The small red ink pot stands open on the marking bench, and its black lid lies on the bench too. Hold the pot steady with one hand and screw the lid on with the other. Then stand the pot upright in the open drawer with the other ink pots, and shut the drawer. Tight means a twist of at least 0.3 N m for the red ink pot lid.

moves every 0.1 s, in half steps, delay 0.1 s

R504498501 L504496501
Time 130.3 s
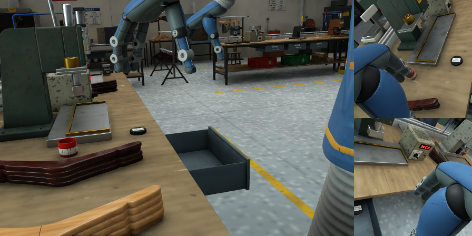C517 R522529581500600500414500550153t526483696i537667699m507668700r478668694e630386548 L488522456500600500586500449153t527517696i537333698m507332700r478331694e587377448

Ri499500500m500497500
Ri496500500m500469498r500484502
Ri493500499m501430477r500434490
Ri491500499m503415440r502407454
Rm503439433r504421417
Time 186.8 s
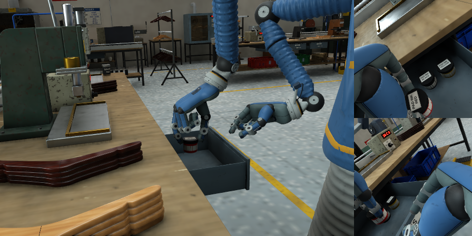C517 R558610552425546453447500585011t527551698i528605700m510570619r482564607e598496599 L509611539501600498598500521032t525464698i527382700m511428601r481431590e540450490

R497546497501498498500t500504500i500495500 L502576499e471592498
Rt500504500i501495500 L501552496e470572487
Rt500504500i501495500 L499530498
Rt500504500i501495500
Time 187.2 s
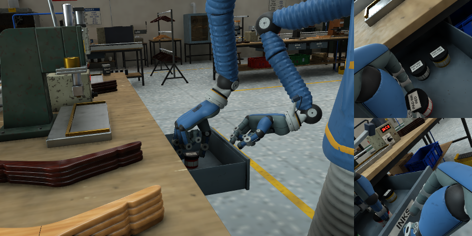C517 R557616552425546452446500584003t527555698i529599700m510570620r482564607e599501598 L509622539500600499598500521032t525464698i527382700m511428601r481431590e536461489

Rt500504500i500495500
Rt500504500i500495500 L502498499t503482496
Rt499504500i500495500
Rt499504500i500495500
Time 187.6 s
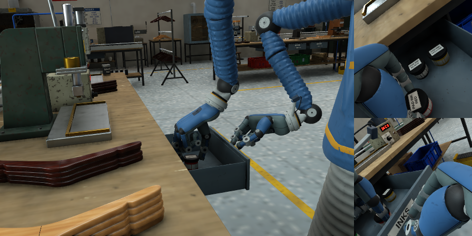C517 R557616552426547452446500584000t527560698i529593700m510570620r482564607e598501598 L509623539500600499598500521032t526463698i527382700m511428601r481431590e536462489

Rt500504500i501495500
Rt500504500i501495500
Rt500503500i501495500 L499496498
R501498496t500501499i500498499
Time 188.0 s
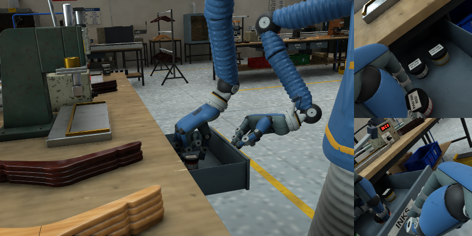C517 R557616552426547452446500584000t527564698i530588701m510570620r482564607e598501598 L509623539500600499598500521032t527463698i527382700m511428601r481431590e536462489

Rt501508498i501492498m500500497r500500497 L499496496
Rt501509497i501492497m500499495r500500495
Rt500504499i500497499m500499495r500500495
Rm501500495r500500495
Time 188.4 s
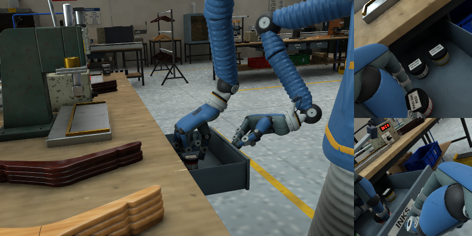C517 R557616552426547452446500584000t527565698i530586700m510569615r482565602e598501598 L509623538500600500598500521032t527463698i527382700m511428601r481431590e536462489

Rt500502499m501500495r500501496
Rm500500496r500501497
Rm500500497r500501498
Rm500501499 L501498498
